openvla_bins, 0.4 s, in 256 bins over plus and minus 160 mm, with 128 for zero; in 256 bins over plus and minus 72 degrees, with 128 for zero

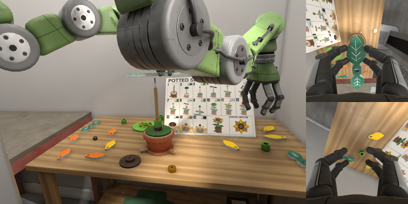R 365 19 625, 7 96 26, -30 -23 93, 45, tips 18 -31 147, 18 30 147, -18 30 147, -18 -30 146. L 51 -116 698, 6 97 25, -28 26 -92, 38, tips 19 24 147, 18 -30 146, -18 -28 146, -18 24 146. Base. Camera 402, -7 -96 -26

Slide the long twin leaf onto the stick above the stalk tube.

128 128 128 128 128 128 91 128 128 128 128 128 128 128 128 128 128 128 128 132 141 129 128 128 128 47 128 128 128 128 128 128 128 128 128 128 128 128 128 128 128
